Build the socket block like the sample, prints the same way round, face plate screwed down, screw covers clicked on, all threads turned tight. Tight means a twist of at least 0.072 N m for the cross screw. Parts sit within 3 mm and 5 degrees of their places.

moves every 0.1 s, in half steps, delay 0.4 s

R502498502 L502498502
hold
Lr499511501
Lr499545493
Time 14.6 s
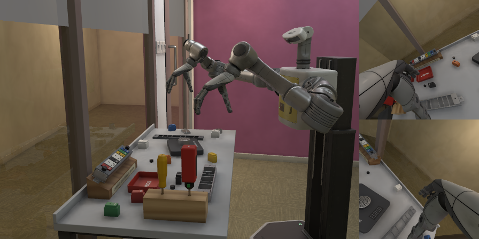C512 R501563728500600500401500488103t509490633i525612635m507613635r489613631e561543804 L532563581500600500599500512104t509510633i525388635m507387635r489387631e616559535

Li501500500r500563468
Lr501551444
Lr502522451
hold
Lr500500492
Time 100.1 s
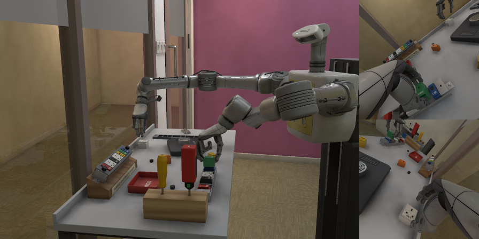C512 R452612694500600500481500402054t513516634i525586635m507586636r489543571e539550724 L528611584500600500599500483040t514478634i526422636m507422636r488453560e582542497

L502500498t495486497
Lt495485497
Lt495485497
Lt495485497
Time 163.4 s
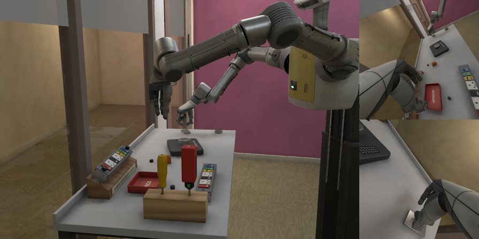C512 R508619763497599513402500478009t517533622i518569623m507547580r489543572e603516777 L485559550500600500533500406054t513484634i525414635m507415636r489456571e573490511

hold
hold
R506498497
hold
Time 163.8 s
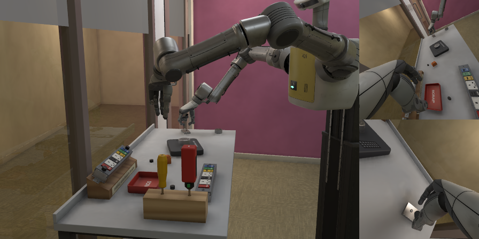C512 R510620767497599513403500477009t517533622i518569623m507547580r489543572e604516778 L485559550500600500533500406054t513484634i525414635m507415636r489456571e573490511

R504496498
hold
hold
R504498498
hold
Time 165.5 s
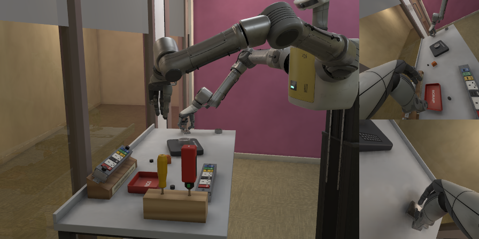C512 R510627766497599514403500477009t517533622i518569623m507547580r489543572e604522778 L485559550500600500533500406054t513484634i525414635m507415636r489456571e573490511

hold
Rt500501500i500499500
R504496500t501504500i500496500
hold
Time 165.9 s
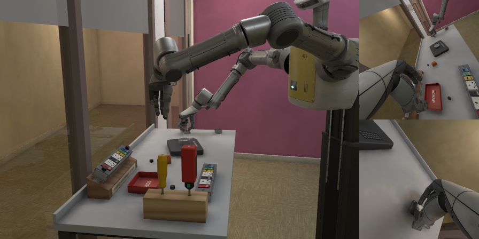C512 R510628766497599514403500477009t517533622i518569623m507547580r489543572e604524778 L485559550500600500533500406054t513484634i525414635m507415636r489456571e573490511

Rt500504500i500496500
Rt500504500i500496500
Rt500504500i500495500
Rt501504500i501495500
Rt501504500i501495500
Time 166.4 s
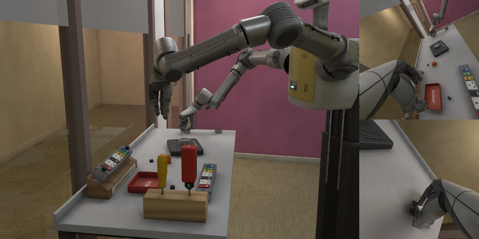C512 R510628766496599514403500477004t517536622i519566623m507547580r489543572e604524778 L485559550500600500533500406054t513484634i525414635m507415636r489456571e573490511

Rt500499500i500499500
Rt500501499i500498498m500500499r500500498
Rm500500497r500500497
Rt500503500i500498499m500500496r500500497
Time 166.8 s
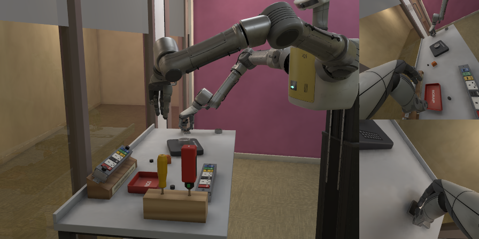C512 R510628766497599514403500477000t518541622i519561624m507547580r489543572e604524778 L485559550500600500533500406054t513484634i525414635m507415636r489456571e573490511

Rr500501497
Rm500500498
hold
Rt500502499r500500499
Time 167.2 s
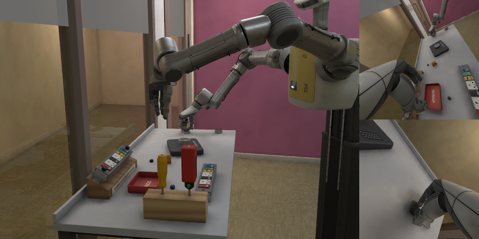C512 R510628766496599514403500477000t518541622i519559623m507547578r489543569e604524778 L485559550500600500533500406054t513484634i525414635m507415636r489456571e573490511

R502494498
R502488498
R502482500
R504480500
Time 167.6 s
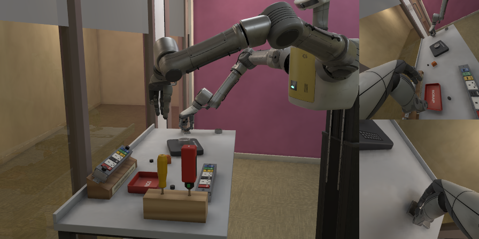C512 R510628766496599514403500477000t518541622i519560623m507547575r489544567e604524778 L485559550500600500533500406054t513484634i525414635m507415636r489456571e573490511

R504476498
R506470495
R504468481500498500500
R506468459500494500500
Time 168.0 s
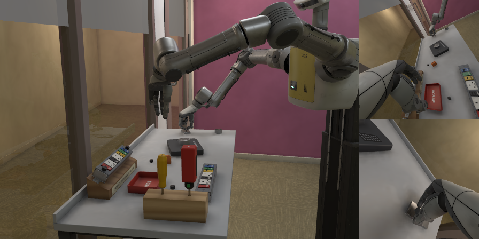C512 R509626766496599514403500477000t518541622i519560623m507547575r489544566e604522778 L485559550500600500533500406054t513484634i525414635m507415636r489456571e573490511

R507472429500490500500e487480495
R506472407500488500500
R507474395500486500500
R508478389500484500500
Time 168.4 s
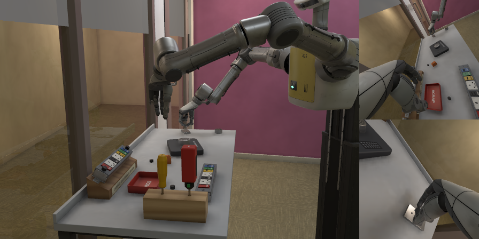C512 R510620764496599514403500476000t518541622i519560623m507547575r489544566e605517778 L485559550500600500533500406054t513484634i525414635m507415636r489456571e573490511

R508480387498484500500
R508480387498484500500
R508480389500484500500
R506482387500484500500
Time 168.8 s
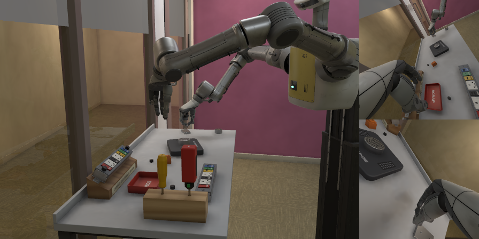C512 R510615744495599514406500467000t518541622i519560623m507547575r489544566e602514777 L485559550500600500533500406054t513484634i525414635m507415636r489456571e573490511

R506482387498482498500e452528483
R508480387500482500500
R508480389500484500500
R508484387500484500500
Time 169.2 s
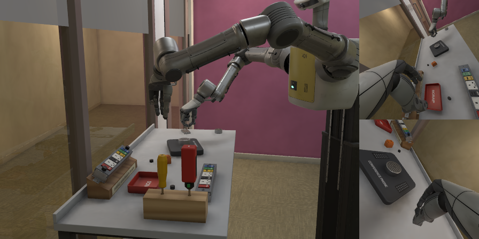C512 R511611721493599513410499456000t518541622i519560623m507547575r489544566e598517776 L485559550500600500533500406054t513484634i525414635m507415636r489456571e573490511

R506486387498484500500
R506490387500484500500
R506494387500484500500e428544449
R506498387500484500500
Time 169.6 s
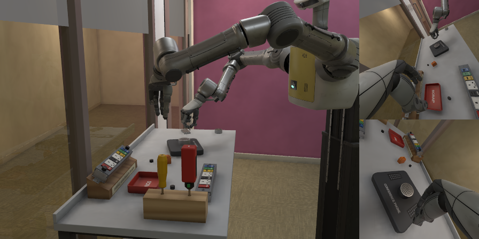C512 R512608697492599512416500446000t518541622i519560623m507547575r489544566e588524772 L485559550500600500533500406054t513484634i525414635m507415636r489456571e573489511

R506498387498484500500
R508498387500484500500
R508498389500484500500
R508500387500484500500e435534418
